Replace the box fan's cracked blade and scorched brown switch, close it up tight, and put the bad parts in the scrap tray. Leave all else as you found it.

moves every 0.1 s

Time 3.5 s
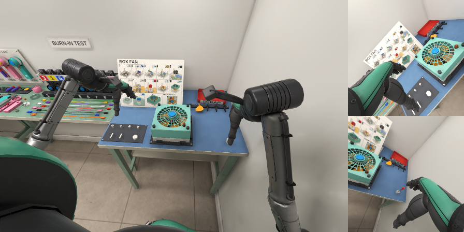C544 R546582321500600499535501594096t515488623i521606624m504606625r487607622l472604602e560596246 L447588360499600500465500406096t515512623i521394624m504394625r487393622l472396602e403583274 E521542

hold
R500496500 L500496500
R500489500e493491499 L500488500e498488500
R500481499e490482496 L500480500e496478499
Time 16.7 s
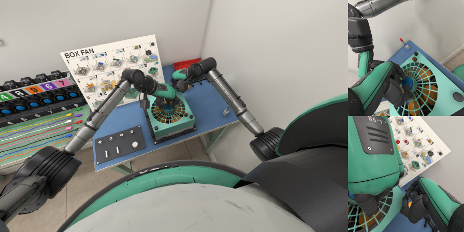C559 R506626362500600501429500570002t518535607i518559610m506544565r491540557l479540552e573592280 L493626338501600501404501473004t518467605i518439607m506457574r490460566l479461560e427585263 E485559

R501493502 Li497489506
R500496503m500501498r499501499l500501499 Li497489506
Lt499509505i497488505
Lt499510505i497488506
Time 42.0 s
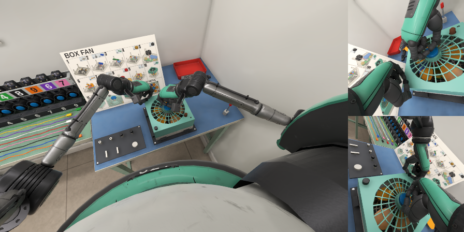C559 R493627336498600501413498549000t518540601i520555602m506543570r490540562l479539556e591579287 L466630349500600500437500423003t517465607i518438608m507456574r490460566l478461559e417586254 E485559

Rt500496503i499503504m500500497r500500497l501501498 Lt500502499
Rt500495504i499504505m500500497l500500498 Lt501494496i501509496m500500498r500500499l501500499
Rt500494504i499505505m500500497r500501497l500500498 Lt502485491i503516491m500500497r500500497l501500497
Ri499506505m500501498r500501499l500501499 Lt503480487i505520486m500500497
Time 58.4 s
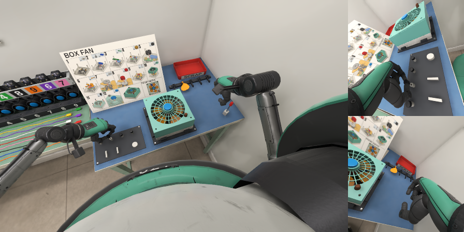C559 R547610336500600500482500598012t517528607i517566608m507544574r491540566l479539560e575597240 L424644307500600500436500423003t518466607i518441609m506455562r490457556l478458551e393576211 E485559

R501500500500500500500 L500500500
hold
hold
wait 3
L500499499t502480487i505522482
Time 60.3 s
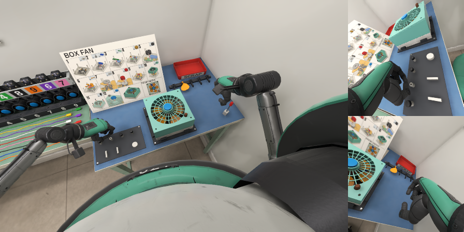C559 R548610336500600500482500598012t517528607i517566608m507544574r491540566l479539560e575597240 L425644307500600500436500423000t517459606i519449608m506457572r490460564l479461558e393576211 E485559

Lt501495497i501504497m500500497r500500497l501499497
Lt500499499i500501499m500500497r500500497
Lm500500497r500500497l500500498
Li500501499m500500497r500499498l500500498
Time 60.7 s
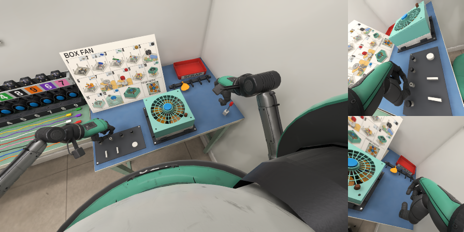C559 R548610336500600500482500598012t517528607i517566608m507544574r491540566l479539560e575597240 L425644307500600500436500423000t517460606i519449608m506457568r490460560l479460555e393576211 E485559

Lm500499499
Ll500499500
Li501501499m500500501r499499501l500500501
L500496500t501499499
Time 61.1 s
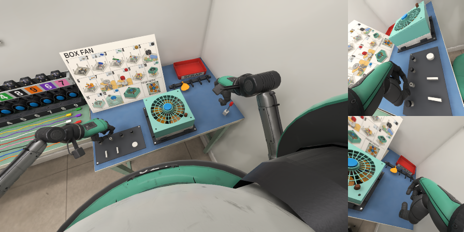C559 R548610336500600500482500598012t517528607i517566608m507544574r491540566l479539560e575597240 L425644307500600500436500423000t517460606i519448607m507456567r490459560l479459554e393576211 E485559

L500485500t500504500i499495500m500500502r500500502l500500502
L499473499t500512501i499486501m500500505r500500503l500500502
L498462496500499500500t500515501i498483500m500500506r500499503
L496456492500496500500t500512501i498488500r500500502l500500502
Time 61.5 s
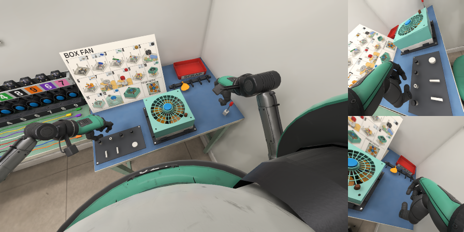C559 R548610336500600500482500598012t517528607i517566608m507544574r491540566l479539560e575597240 L424633306500600500437500422009t517470607i519436608m507456572r490458563l478460556e389571209 E485559

L493457485500491500500t500505499r500500502
L491462481499489500500l500500502
L492471483499490500500r500501501
L495480488500493500500r500501501
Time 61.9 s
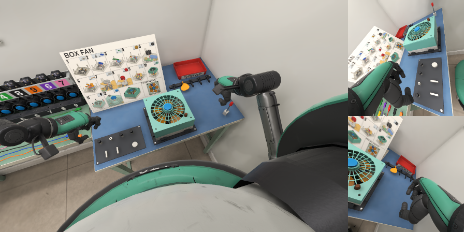C559 R548610336500600500482500598012t517528607i517566608m507544574r491540566l479539560e575597240 L421617300500600500448500414017t517475606i517431608m507456574r490459565l478460558e382556201 E485559

L498491494500496500500t500499500i500501500l501501501
Lr500501501
hold
L499500500
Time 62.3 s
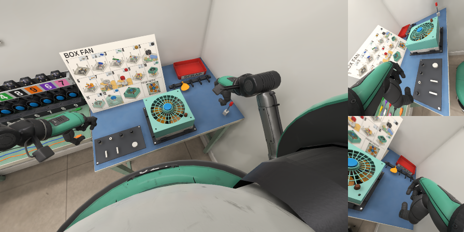C559 R548610336500600500482500598012t517528607i517566608m507544574r491540566l479539560e575597240 L421615299500600500451500413016t517475606i517431608m507456574r490460566l479461559e382553199 E485559

hold
hold
B499500501
B492500508
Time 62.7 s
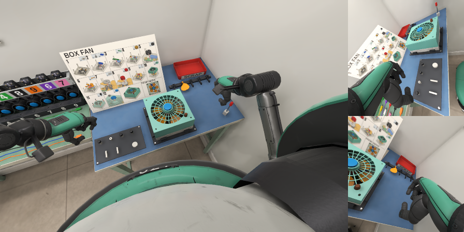C559 R548610336500600500482500598012t517528607i517566608m507544574r491540566l479539560e575597240 L421615298500600500451500413016t517475606i517431608m507456574r490460566l479461559e382553199 E485559

B481499520
B469498533
L502497494 B458498545
B448497554
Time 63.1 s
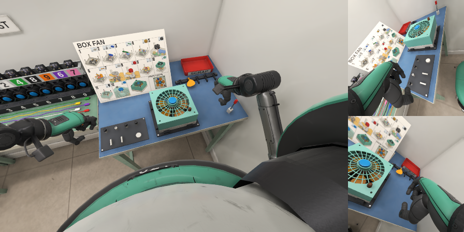C560 R548611336500600499482501598012t517528607i517566608m507544574r491540566l479539560e576597239 L421615298500600500451500413016t517475606i517431608m507456574r490460566l479461559e382553198 E485559

B441496562
B437494567
B435494570
B435494570
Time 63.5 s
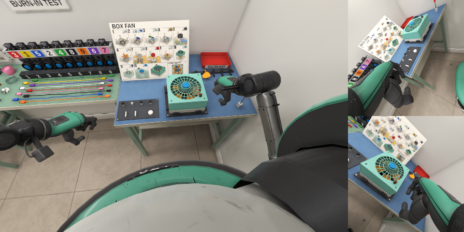C559 R548610336500600500482500598012t517528607i517566608m507544574r491540566l479539560e576597240 L421615298500600500451500413016t517475606i517431608m507456574r490460566l479461559e382553200 E485559

B437495567
B441495563
B448496556
B456497547
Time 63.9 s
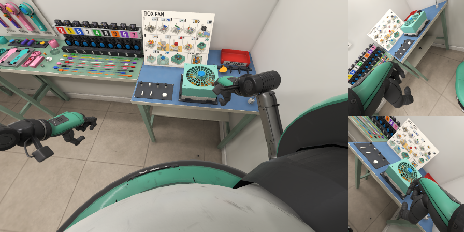C559 R548610337500600500482500598012t517528607i517566608m507544574r491540566l479539560e576597241 L421614299500600501451501413016t517475606i517431608m507456574r490460566l479461559e382553201 E485559

B466498536
B478499524
B490500511
hold
